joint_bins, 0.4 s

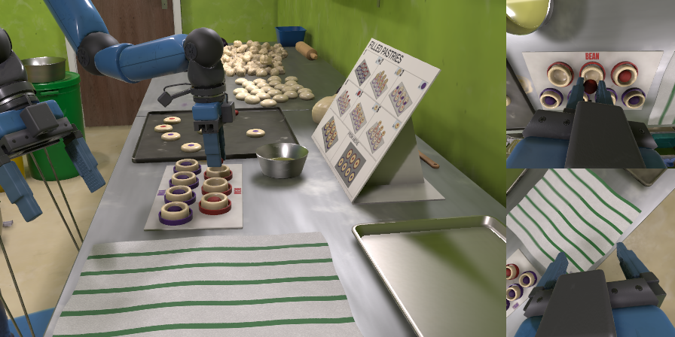R joints 45 -3 132 9 -96 -13, 394 -479 171, 50 -27 -82, -48 -88 0, 94. L joints -34 33 71 -2 -101 27, 546 -90 79, 7 0 -100, -12 -99 -1, 26. Torso joints 702. Base. Camera 681 -1099 456, -5 93 -37, 100 5 -1

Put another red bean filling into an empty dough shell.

128 128 128 128 128 128 255 127 128 125 129 131 128 70 128 128 128 128
